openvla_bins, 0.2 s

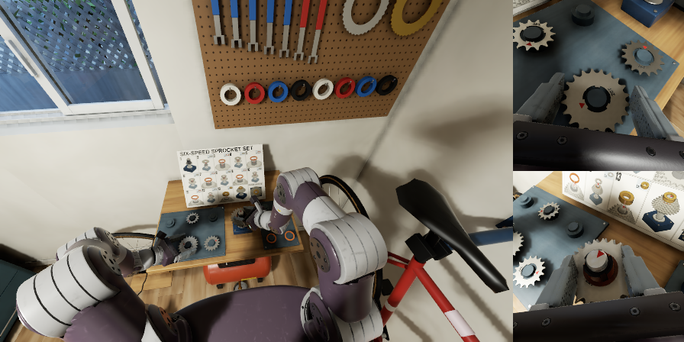R -67 194 848, -65 4 75, 61 -57 56, 57. L -303 319 829, 58 0 81, 69 52 -50, 83. Base. Camera 845, 0 -70 -71

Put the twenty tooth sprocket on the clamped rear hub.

140 128 116 128 128 128 154 128 127 127 128 130 129 209 128 128 128
